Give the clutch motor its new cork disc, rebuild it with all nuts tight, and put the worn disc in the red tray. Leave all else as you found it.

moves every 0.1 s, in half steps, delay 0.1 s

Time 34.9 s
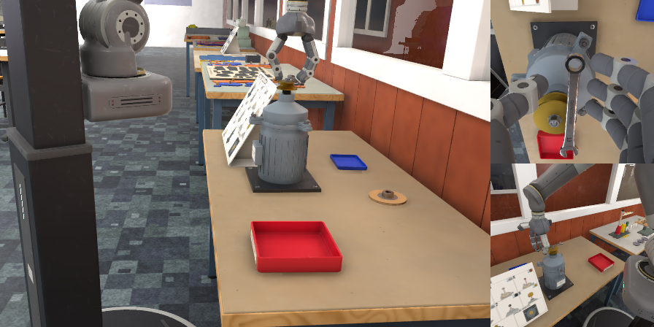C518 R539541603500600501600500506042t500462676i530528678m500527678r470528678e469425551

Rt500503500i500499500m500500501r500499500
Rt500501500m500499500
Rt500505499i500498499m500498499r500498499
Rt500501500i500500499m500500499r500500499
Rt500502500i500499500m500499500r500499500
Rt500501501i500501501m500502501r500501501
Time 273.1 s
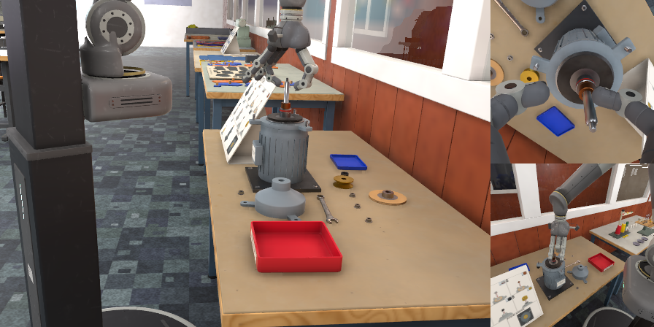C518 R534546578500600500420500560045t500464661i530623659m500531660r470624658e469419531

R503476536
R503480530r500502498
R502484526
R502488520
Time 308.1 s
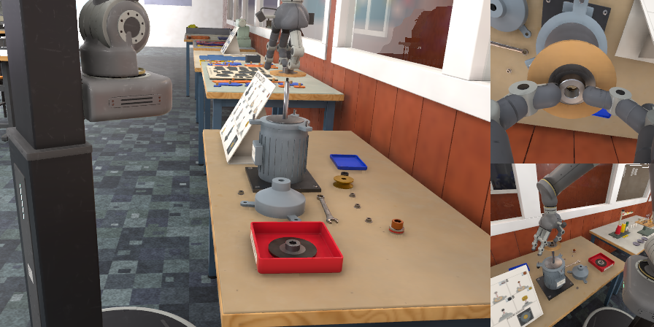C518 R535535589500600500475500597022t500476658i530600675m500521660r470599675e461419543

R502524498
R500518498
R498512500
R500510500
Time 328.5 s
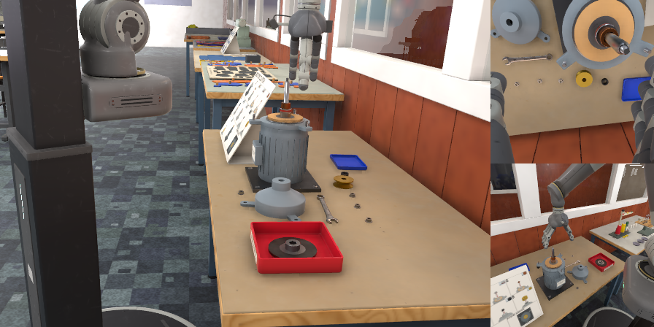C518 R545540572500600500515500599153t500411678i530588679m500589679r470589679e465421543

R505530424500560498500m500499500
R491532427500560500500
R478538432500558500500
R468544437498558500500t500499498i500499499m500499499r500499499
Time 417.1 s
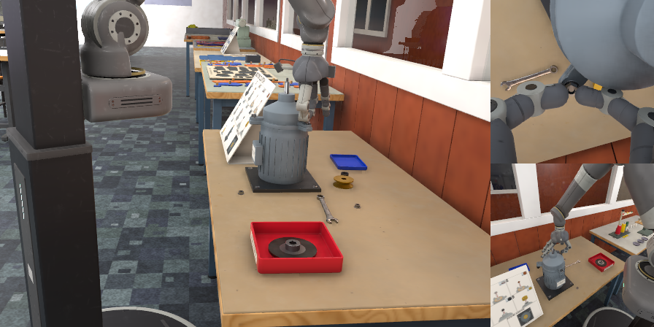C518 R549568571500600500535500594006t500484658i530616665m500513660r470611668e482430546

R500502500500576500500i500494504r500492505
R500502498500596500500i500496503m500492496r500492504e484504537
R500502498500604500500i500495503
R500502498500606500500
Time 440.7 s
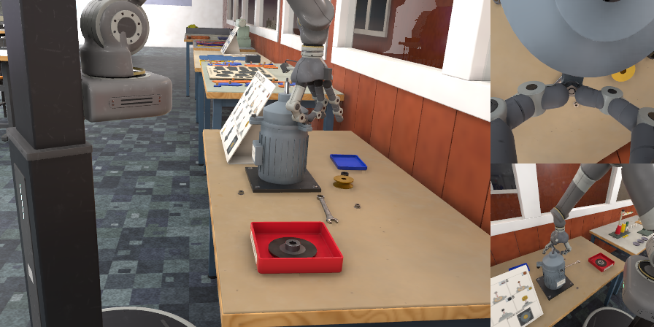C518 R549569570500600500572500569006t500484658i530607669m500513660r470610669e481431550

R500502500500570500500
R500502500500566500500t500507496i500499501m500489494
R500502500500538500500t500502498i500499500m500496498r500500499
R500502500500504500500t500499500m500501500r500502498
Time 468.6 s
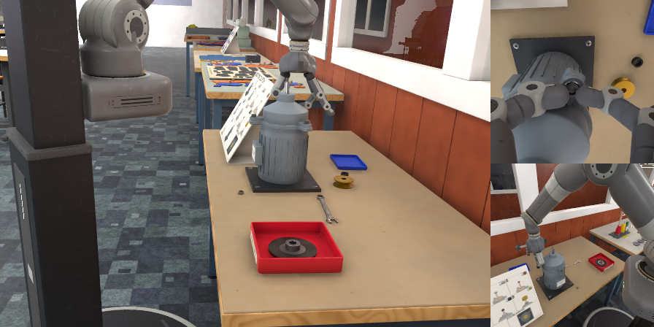C518 R544568610500600500600500495006t500484658i530605671m500514660r470606671e472442574

R500500498500604500500
R500500498500606500500
R500502498500590500500t500504498m500494497r500503498
R500502500500514498500t500501499i500501499m500498499r500503499
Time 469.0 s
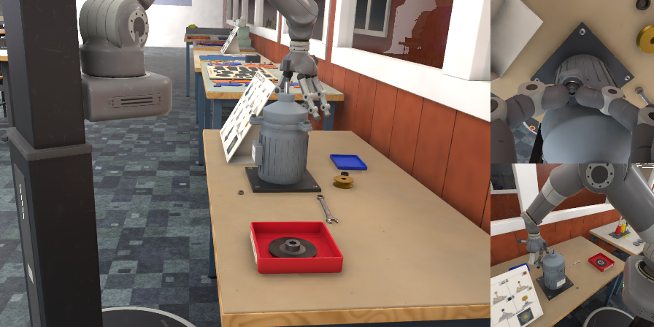C518 R544568610500600500567500426006t500484658i530599675m500513660r470604673e467445581

R496504498500438500500t500500499i500502499m500502500r500498501
R496502498502404500500e521484472
R498500500502394500500t500501500i500525482m500499500r500516488
R500500502500392500500t500503499i500521485m500496499r500517487
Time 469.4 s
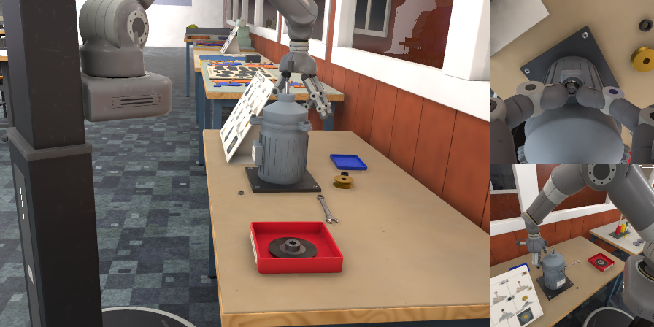C518 R544569610500600500593500464008t500483658i530601674m500515660r470605672e468444579

R500500502500408500500t500504499i500512492m500494498r500509493
R500500502500484500500t500504498i500497502r500498502
R500500500500566500500i500493505m500494497r500492506
R500500500500602500500t500504498i500492506m500493497r500492506
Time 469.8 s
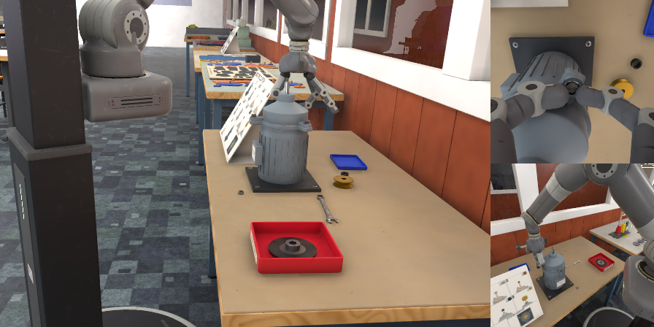C518 R544568610500600500600500497007t500484658i530616664m500514660r470617664e472442574

R498500500500606500500t500505497i500492505m500492496
R498500500500604500500i500492505r500493505
R498500500500590500500t500504498i500495503m500494497r500495503
R500500500500516500500t500501499i500502499m500498499r500499500
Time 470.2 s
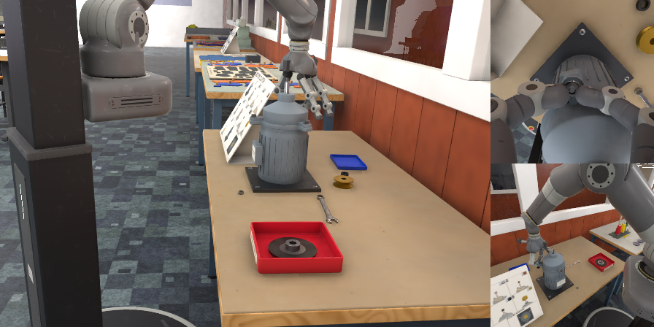C518 R544568610500600500568500426006t500484658i530607670m500514660r470608670e466445581

R500502500500438500500t500499500i500505497m500501500r500502499
R500502500500402500500t500498500i500505497r500504498
R500500502500394500500t500501500i500516488m500499500r500516487e523484472
R500500502500392500500t500503499i500512491m500495498r500512490
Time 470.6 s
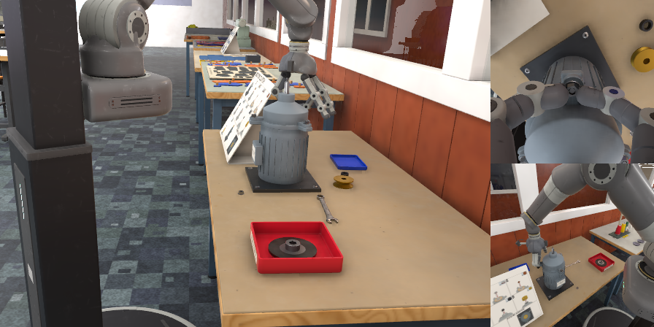C518 R544569610500600500589500454008t500484658i530610668m500515660r470610669e468444578

R500500500500406500500i500504497r500507494
R500500498500484500500t500504498i500493505m500494497r500501499
R500500498500566500500m500494497r500499501
R500500498500602500500i500492506m500493497r500497502
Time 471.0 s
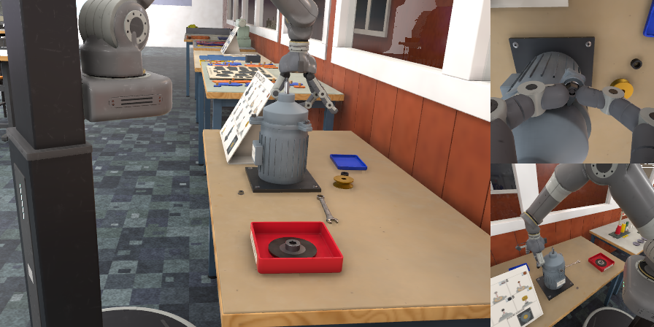C518 R544569610501600500600499497007t500484658i530616664m500514660r470615665e472441574

R500502498500608500500t500505497i500492505m500492496r500497502
R500502498500606500500i500492505r500496503
R500500498500590500500t500504498i500495503m500494497r500497502
R500500498500516500500t500501499i500502499m500498499r500500501
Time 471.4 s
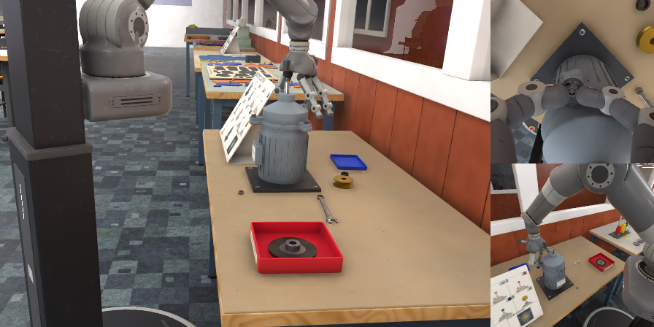C518 R544569610500600500567500426007t500484658i530607670m500514660r470612668e467445581

R500500498500436500500t500499500i500505497m500501500r500502498e512490483
R500500500500400500500i500505497
R500500500500394500500t500501500i500516488m500499500r500513489
R500500500500394500500t500503499i500511491m500496499r500514489
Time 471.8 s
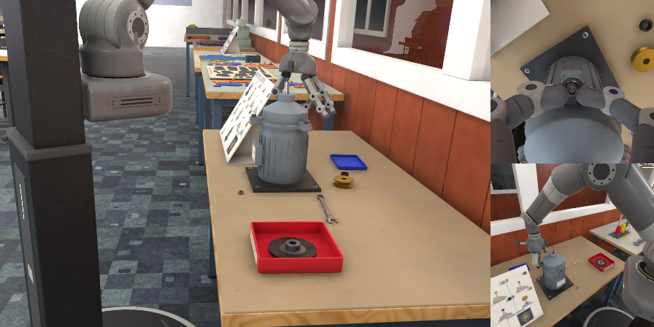C518 R544569610500600500593500464008t500484658i530611667m500515660r470609670e468444579

R500500502500408500500i500503498m500494498r500510492
R500500502500484500500t500504498i500493505r500501499
R500502502500566500500t500504498m500494497r500496503
R498502500500600500500t500505497i500492506m500493496r500496503
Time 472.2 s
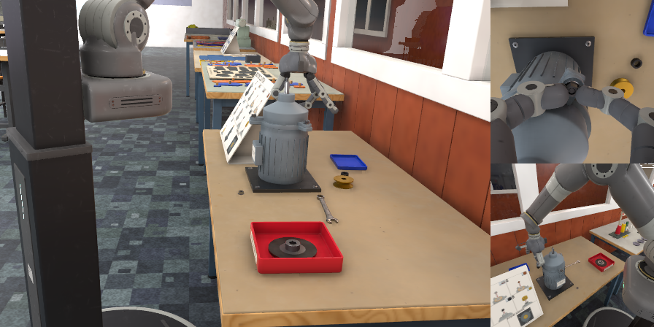C518 R544569610501600500600499497007t500484658i530616664m500514660r470616664e472442574

R498502500502606500500i500492505m500492496r500496502
R498502500502608500500i500492505r500497502e470520537
R498500500500592500500t500504498i500495503m500494497
R500500500498516500500t500501499i500502499m500498499r500504498
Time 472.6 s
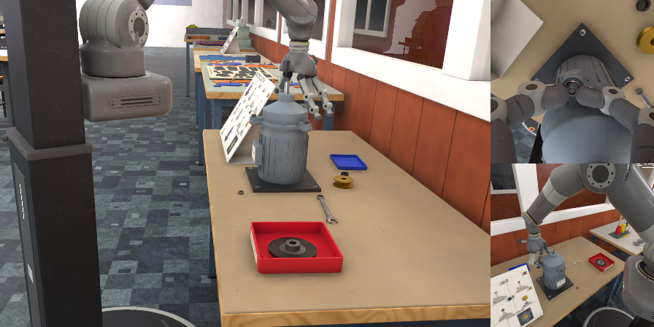C518 R544569610500600501574500432007t500484658i530608669m500514660r470608671e466445581

R496502500500438502500t500499500i500505497m500501500r500503498
R498502500502402500500i500505497r500503498
R500500500500394500500t500501500i500516488m500499500r500515488
R500500502500394500500t500503498i500511491m500496498r500511491
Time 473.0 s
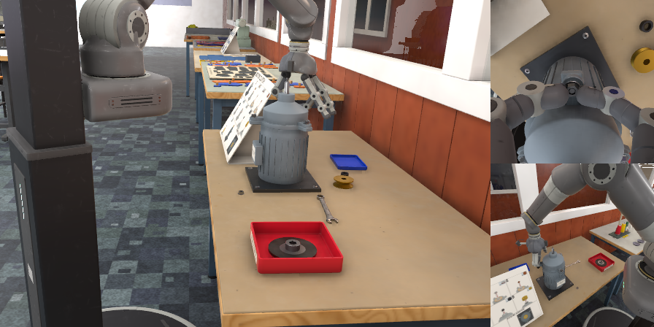C518 R544569610500600500593500464008t500484658i530611667m500515660r470612667e468444578

R500500502500408500500i500503498m500494498r500506495
R500500500500484500500t500503498i500495504r500498501
R500500498500566500500t500503498i500492506m500494497r500494505
R500500498500602500500t500504498i500492506m500493497r500492506e473516534
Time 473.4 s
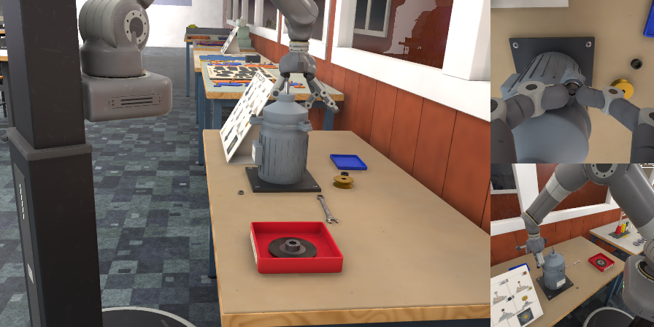C518 R544569610500600500600500497007t500484658i530617663m500514660r470619662e472441573

R500500498500608500500i500492505m500493496r500492506
R500500498500606500500t500505498i500492505m500492496r500492506
R498500498500590500500t500504498i500495503m500494497r500495503
R498500498500514500500t500501499i500502499m500498499r500501499
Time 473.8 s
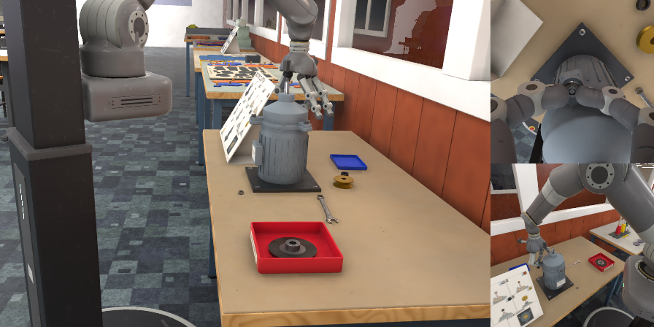C518 R544569610500600500567500426006t500484658i530608669m500514660r470611668e466445581

R500500500500436500500t500499500i500505497m500501500
R500500500500402500500r500505497
R500500500500394500500t500501500i500515488m500499500r500513489
R500500502500392500500t500503499i500511492m500496498r500509493
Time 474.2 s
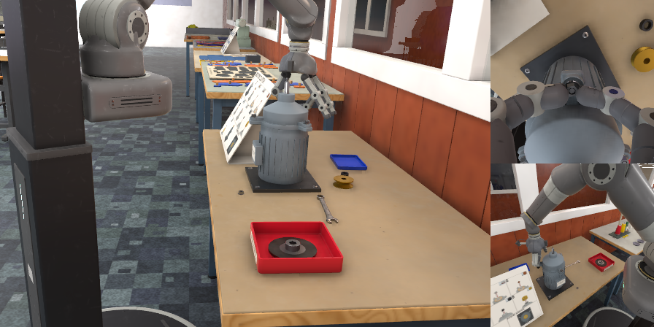C518 R544569610500600500593500463008t500484658i530612667m500515660r470614666e468444578

R500500502500406500500i500503498m500494498r500503497e520490476
R500500500500484500500t500504498i500493506m500494497r500499501
R500500500500566500500i500492506m500493497r500497503
R500502500500602500500t500505498i500493505r500496503
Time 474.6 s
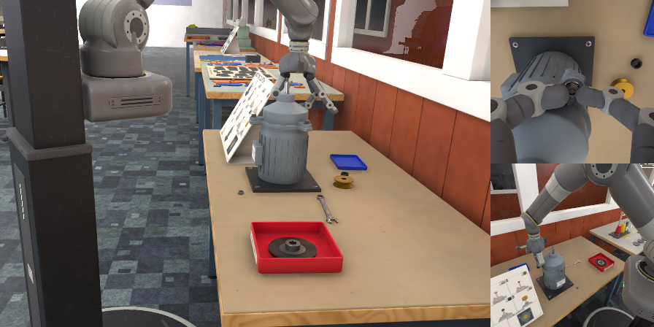C518 R544569610500600500600500506007t500484658i530618663m500514660r470617664e472442574

R500502498502608500500t500505497m500492496r500495504
R500500498502606500500i500499501r500494504
R500502498500590500500t500504498i500502499m500494497r500496503
R500502498498514500500t500501499m500498499r500501499e491506511
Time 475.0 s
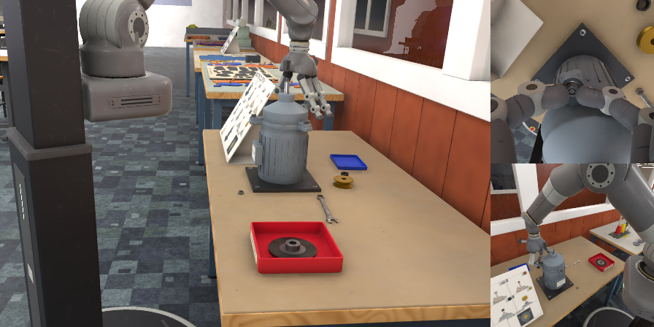C518 R544569610500600501573500432007t500484658i530607671m500514660r470612668e467445580

R498502500500438500500t500499500i500501499m500502500r500502498
R498502500500402500500r500504497
R500500500500394500500t500501500i500515488m500499500r500515488
R500500500500398500500t500503499i500514489m500496499r500515488
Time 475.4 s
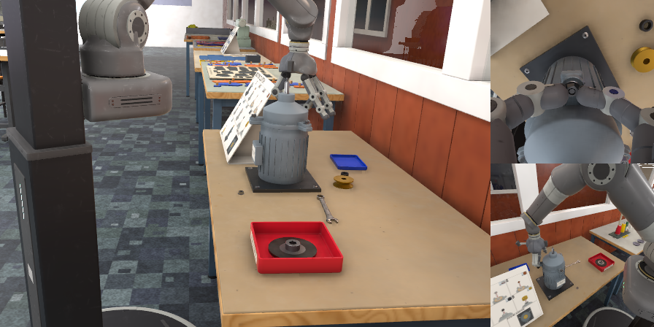C518 R544569610500600500593499464008t500483658i530609670m500515660r470609670e468444579

R500500500500410500500i500506495m500494498r500509493
R500500500500446500500t500503498i500497502r500501499
Rt500503498i500492506r500498502
R500500500t500504498i500492506m500494497r500496503
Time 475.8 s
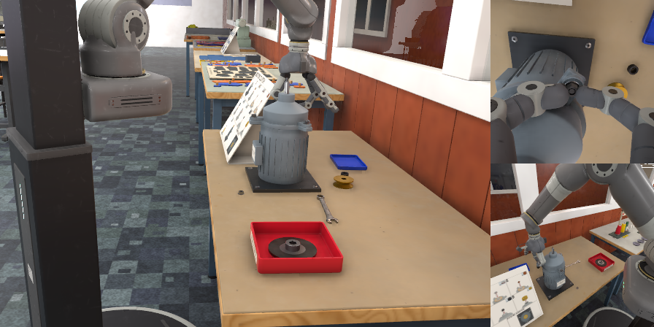C518 R544569610501600500599499516007t500484658i530618662m500514660r470619662e473441573

Ri500492505m500493497r500496503
R500500500500506500500i500492505m500495497r500495504
R500500500500540500500i500492505m500495498r500494504
R500500498500576500500i500492505
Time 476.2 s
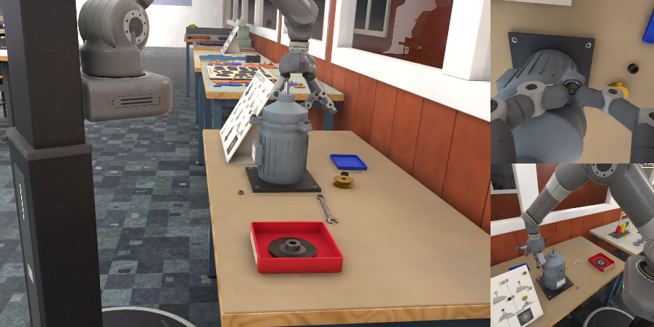C518 R544569610501600500599499514007t500484658i530608669m500514660r470614666e473441573

R500500498500596500500i500492505m500494497r500496503e475516532
R500502498502604500500i500494503m500493497r500495503
R500502498502604500500t500505497i500496502m500493496
R500500500500588500500t500504498m500494497r500499501
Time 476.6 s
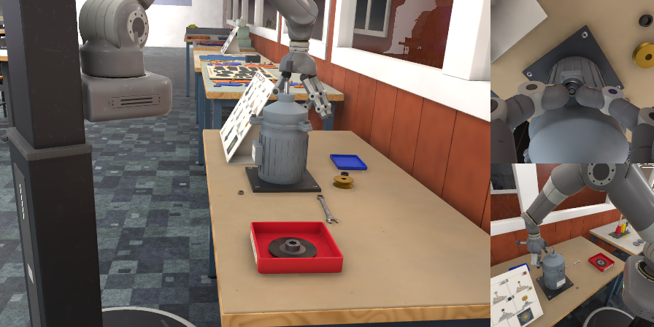C518 R544569610500600501580500440006t500484658i530599675m500514660r470607671e468444579

R500500500498516500500t500501499i500501499m500498499r500503498
R498502500500438500500t500499500i500502499m500501500
R498502498500402500500r500501500
R498500500500392500500t500501500i500526482m500499500r500517487
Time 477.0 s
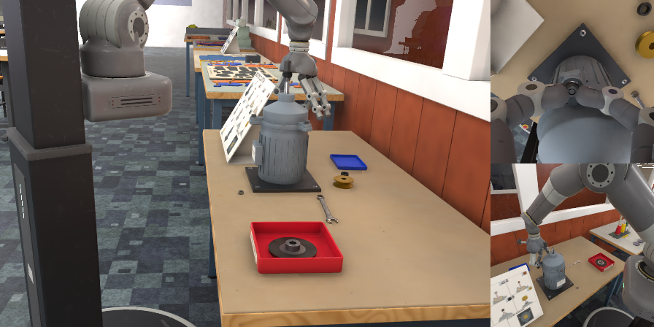C518 R544569610500600500584500445007t500484658i530599674m500514660r470608670e467445580

R500500502500392500500t500503499i500522485m500496499r500513490e525486472
R500500502500408500500t500504498i500513492m500494498r500508493
R500500502500484500500i500497502r500499500
R500500500500566500500i500492506m500494497r500494505
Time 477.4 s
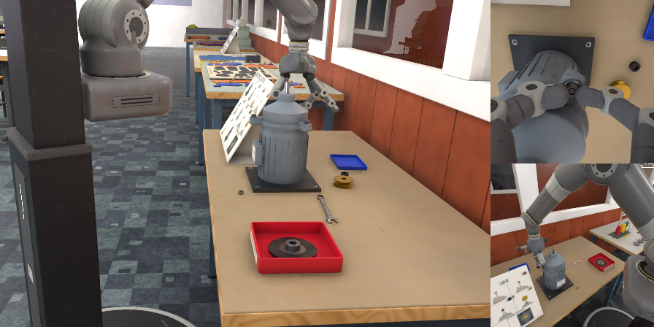C518 R544569610501600500599499511007t500484658i530620661m500514660r470620661e472441574

R500500500500602500500t500504498i500493505r500492506
R498502500500606500500i500492505m500493496r500492506
R500502498500606500500t500505497i500492505m500492496r500492506
R500500498500590500500t500504498i500495503m500494497
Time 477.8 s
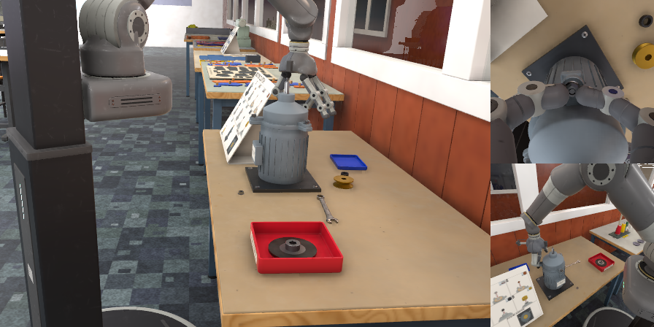C518 R544569610500600500586499449007t500484658i530611667m500514660r470613667e468444579

R500500500500514500500t500501499i500502499m500498499r500501499
R500502500500438500500t500499500i500506497m500501500
R500502500502402500500i500505497r500503497
R500500500500394500500t500501500i500515488m500499500r500516487
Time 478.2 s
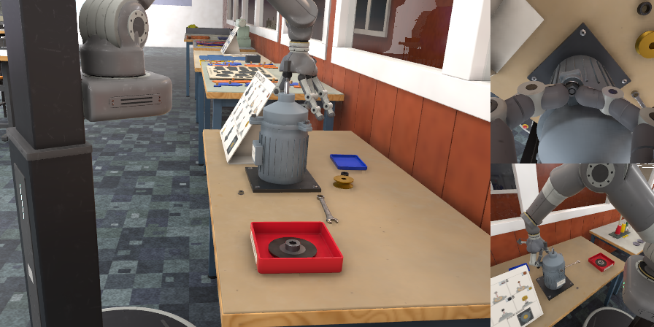C518 R544569610500600500578500437006t500484658i530610669m500514660r470608670e467445580

R500500500500392500500t500503499i500510492m500496498r500516488e523488472
R500500500500408500500i500503497m500494498r500511492
R500500500500484500500t500504498i500494504r500502498
R500500500500566500500i500492506m500493497r500495504
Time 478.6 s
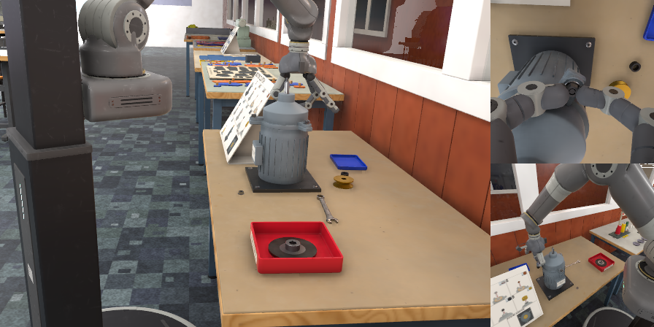C518 R544569610500600500599500510007t500484658i530621660m500514660r470620661e472442574

R500500500500602500500t500505498i500492505r500494505
R500502498500606500500t500505497i500492505m500492496r500495503
R500502498500606500500i500492505r500496503
R500502498500590500500t500504498m500494497
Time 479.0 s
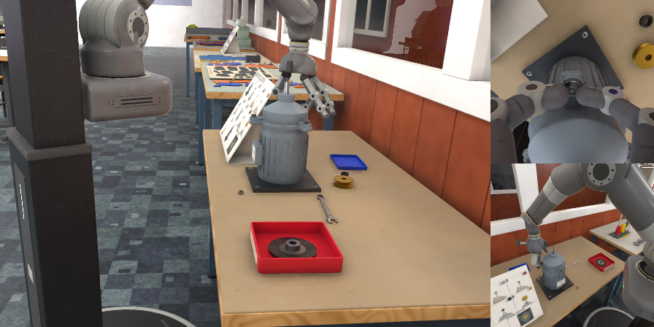C518 R544569610500600500580500440007t500484658i530609668m500514660r470611668e468444579

R500500500500516500500t500501499i500501499m500498499r500501499
R500500500500438500500t500499500i500505497m500501500r500502499
R500502500500400500500
R500500500500394500500t500501500i500516488m500499500r500515488
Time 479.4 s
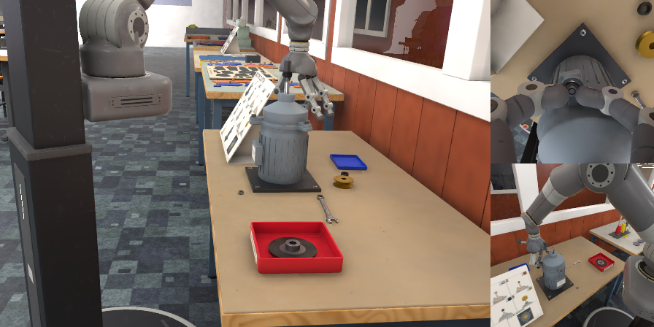C518 R544569610500600500584500445007t500484658i530609668m500514660r470609669e467445580

R500500502500394500500t500503499i500512492m500496499r500513489
R500500502500406500500i500504498m500494498r500508494
R500500500500484500500i500494504r500499500e500500500
R500500498500566500500t500504498i500493506m500494497r500498502
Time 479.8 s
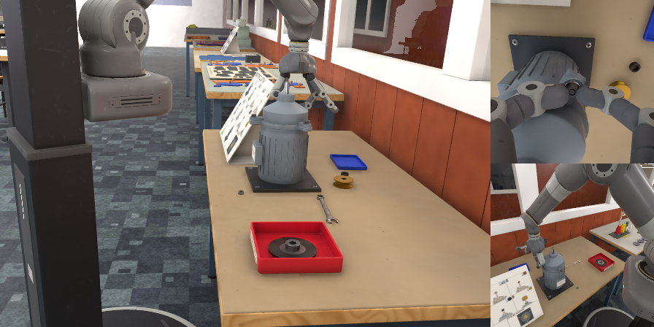C518 R544569610500600500599500511007t500484658i530620661m500514660r470619662e473441573

R500502498500602500500i500494504m500494497r500496503
R500502498500608500500t500505497i500492505m500493496r500492506
R500502498500606500500
R498502498500590500500t500504498m500494497r500495503
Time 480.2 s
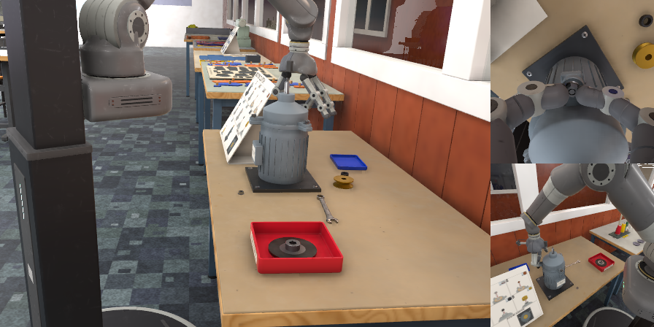C518 R544569610500600500580500440007t500484658i530610668m500514660r470613666e468444579

R498500498500514500500t500501499i500503499m500498499r500502498
R498502498500436500500t500499500i500505497m500501500r500506496
R500500500500402500500
R502500502500394500500t500501500i500512490m500499500r500511491
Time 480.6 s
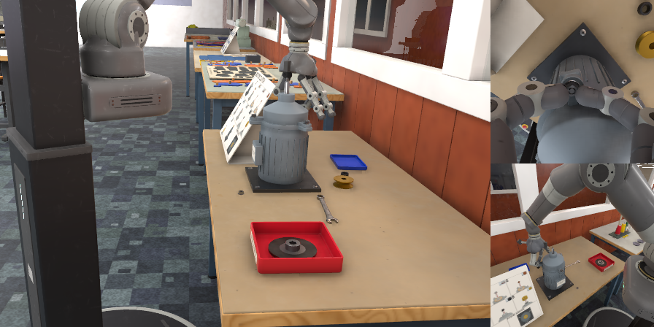C518 R544569610500600500578500437007t500484658i530612667m500514660r470613666e467445580

R500500502500392500500t500503499i500513490m500496499r500507494e525488472
R500500500500406500500i500510492m500494498r500502498
R500500500500484500500t500504498i500501499r500499501
R500500500500566500500i500495504m500494497r500496503
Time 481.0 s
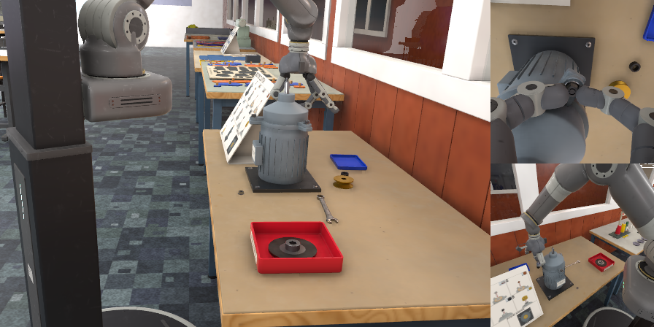C518 R544569610501600500599499512007t500484658i530620661m500514660r470618663e472442574

R500502498500602500500t500505498i500492506m500493497r500496503
R500502498502608500500t500505497i500492506m500492496r500495504
R500500498500606500500i500492506r500493505
R500502498500590500500t500504498i500495503m500494497r500495503
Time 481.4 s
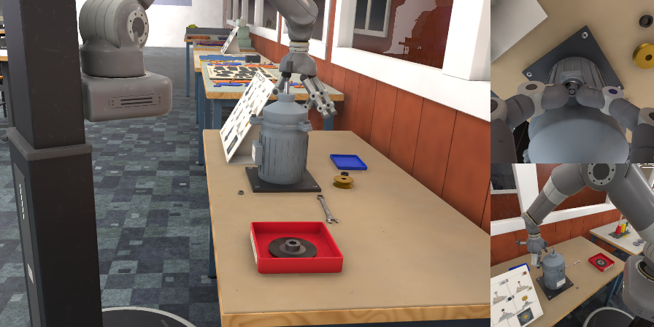C518 R544569610500600500586500449007t500484658i530613666m500514660r470614666e468444579

R500502500500514500500t500501499i500501499m500498499r500500499
R500502500500436500500t500499500i500505497m500501500r500504497
R500500500500402500500
R500500500500394500500t500501500i500513490m500499500r500513490
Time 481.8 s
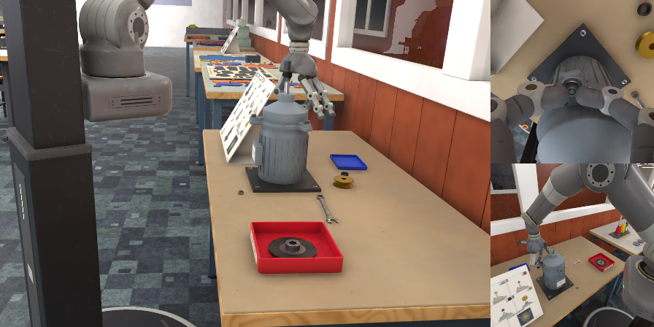C518 R544569610500600500584500445007t500484658i530613667m500514660r470613666e467445580

R500500500500392500500t500503499i500508493m500496499r500508493e525488472
R500500502500408500500i500503497m500494498r500501499
R498500502500484500500t500504498i500497502r500495504
R500500500500566500500i500497502m500494497r500492506
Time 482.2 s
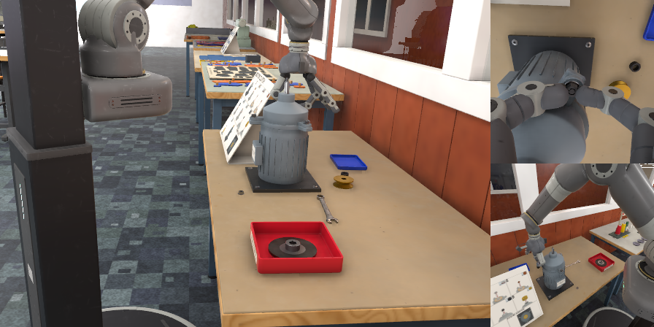C518 R544569610501600500599499511007t500484658i530617664m500514660r470620661e472442573

R498502500500602500500t500504498i500499501m500493497r500492506
R498502500500606500500t500505497i500499501m500493496r500492505
R500500498500604500500i500499501m500492496r500492505
R498500500500590500500t500504498m500494497r500495503
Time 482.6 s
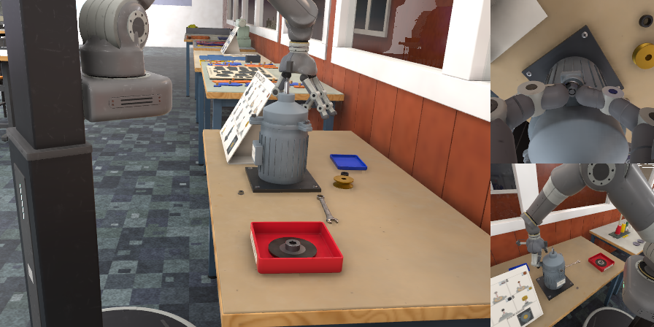C518 R544569610500600500586500449007t500484658i530612667m500514660r470611667e468444579

R498500500500516500500t500501499i500499500m500498499r500501499
R498502500500438500500t500499500i500501500m500501500r500504498
R500502500500402500500r500504497
R500500502500394500500t500501500i500514489m500499500r500515489
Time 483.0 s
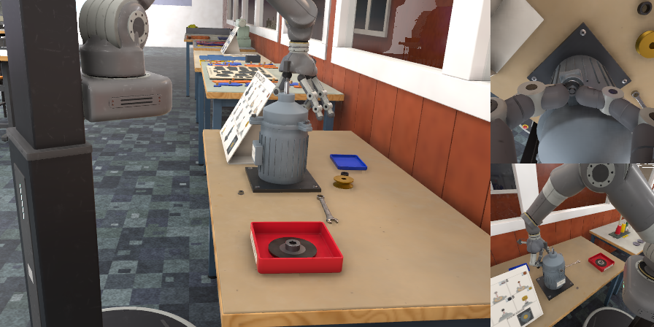C518 R544569610501600500583499445007t500484658i530611668m500514660r470610668e467445580

R500500502500396500500t500503499i500511491m500495498r500511492
R500500500500410500500i500503497r500503498e520492478
R500500500500446500500i500495503m500494498
Rt500503498i500492506m500494497r500495504
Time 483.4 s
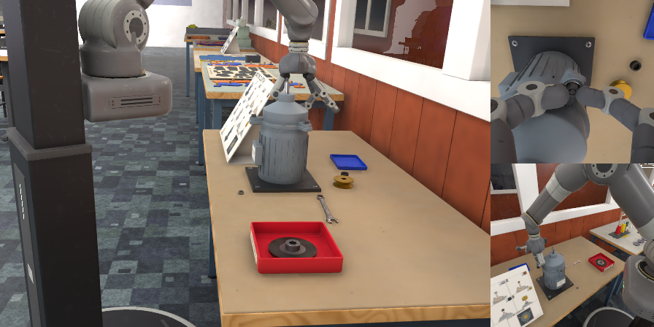C518 R544569610501600500599499514007t500484658i530619662m500514660r470620662e472442573

Rt500504498i500493505m500493497r500492506
R500500498i500493505r500492506
Ri500492505r500492505
Ri500492505r500493505
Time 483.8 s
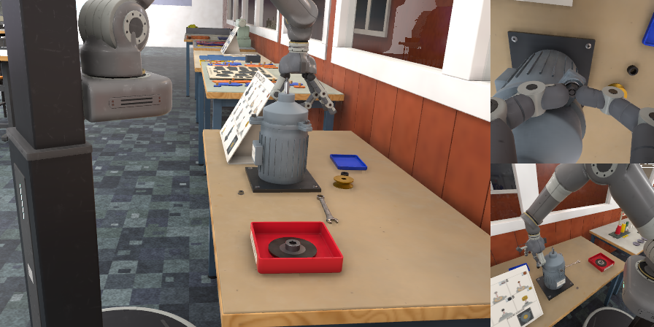C518 R544569610501600500599499516007t500484658i530611667m500514660r470612667e473441573

R500500498500516500500t500506496i500493504m500491495r500496502
R500500498500546500500i500497502m500490495
R500500498500566500500t500507496i500502499m500489494r500503498
R500500500500572500500i500504498m500488494r500502499
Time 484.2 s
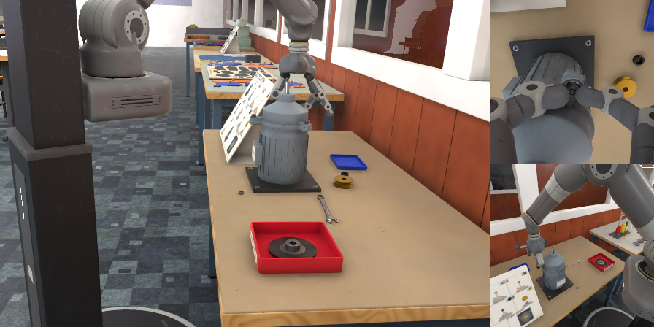C518 R544569610501600500600499500006t500485658i530603672m500514660r470606671e472442574

R500500498500572500500t500508496r500501499
R500500498500572500500m500487493r500500499
R500500498500572500500
R500500498500572500500t500509495m500485492r500499500
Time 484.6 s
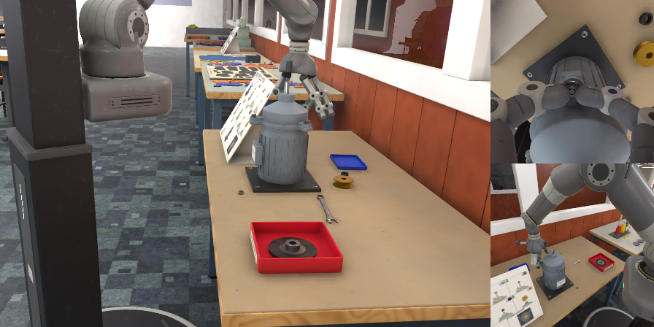C518 R544569610500600500581500441006t500485658i530607670m500514660r470607670e468444579

R500500498500554500500t500505497m500492496r500499501
Rt500500499m500499500
R500502500500482500500t500499500m500502500r500499501
R498502500500442500500t500498500
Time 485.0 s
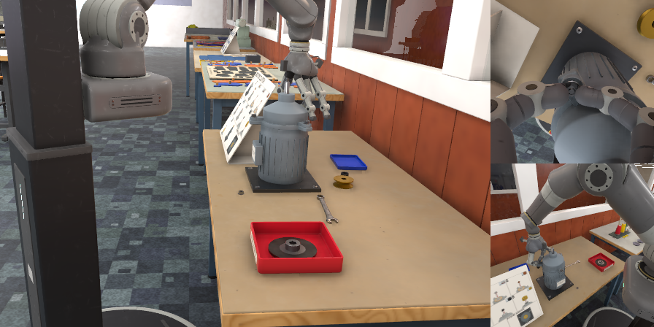C518 R544569610500600500559500419006t500484658i530607670m500513660r470610668e465446582

R500500500502416500500
R500500502502404500500
R500500502500404500500t500506500i500518487m500499500r500517487e522488476
R500498502500408500500t500506500m500499500
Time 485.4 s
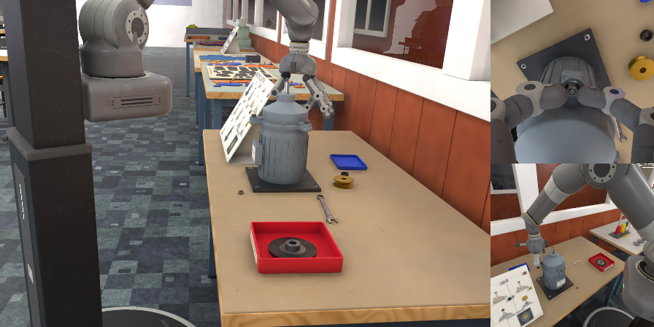C518 R544569610500600500597500474010t500483658i530607670m500516660r470608670e470443577

R500500502500436500500t500501500
R502500498500486500500t500502498i500503498m500494497r500503497
R502500498500526500500i500498501r500497503
R502502498500546500500i500497503r500497503
